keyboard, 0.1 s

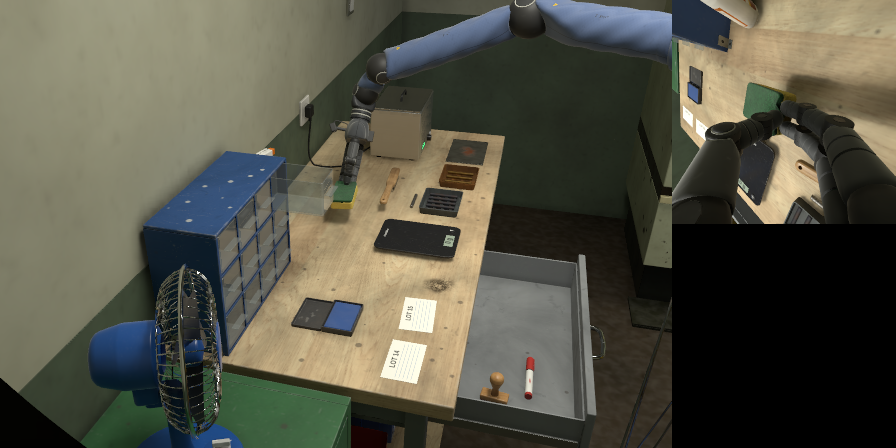R 29 826 1781, -21 82 -53, 3 55 84, 0, tips 0 -13 176, 15 5 177, -15 5 178. Camera 1835, 0 48 88, 100 1 0

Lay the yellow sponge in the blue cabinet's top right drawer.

> d1 r18 s11 i1 e3 l1
